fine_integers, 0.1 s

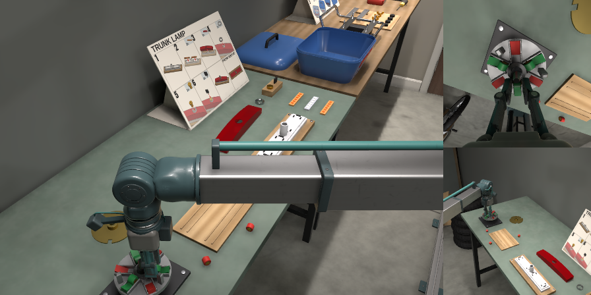R 858 206 76, 0 0 -100, 22 -97 0, 20. Base. Camera 607 626 721, 20 -78 -60, -97 -25 0
85812,20567,7613,-31209,-3521,-16,2041,0,0,0

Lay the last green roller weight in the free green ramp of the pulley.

85804,20570,7621,-31209,-3521,-9,2836,-3,-6,-1
